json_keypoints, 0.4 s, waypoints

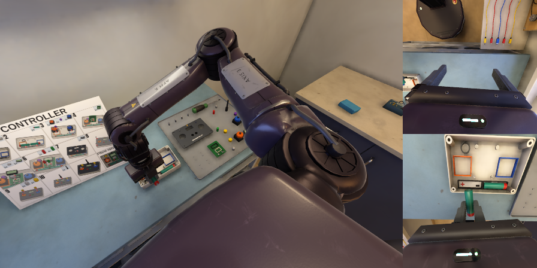R 404 -100 78, -6 1 -100, -6 -100 -1, 16. L 338 280 232, 0 0 -100, 24 97 0, 110. Base. Head -46 52. Camera 108 -53 649, 43 -45 -78, -72 -70 0
{"right": {"points": [411.2, -100.9, 197.4, 405.5, -81.7, 77.7, 403.3, -118.0, 77.5]}, "left": {"points": [338.0, 279.5, 352.2, 353.4, 342.7, 232.2, 321.9, 216.5, 232.3]}, "base": [0.0, 0.0, 0.000], "head": [-0.800, 0.900]}

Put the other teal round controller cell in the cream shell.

{"right": {"points": [431.8, -102.9, 195.8, 428.3, -93.8, 75.8, 413.5, -107.8, 76.9]}, "left": {"points": [337.9, 279.4, 352.0, 353.2, 342.5, 232.0, 321.7, 216.4, 232.1]}, "base": [0.0, -0.1, 0.000]}
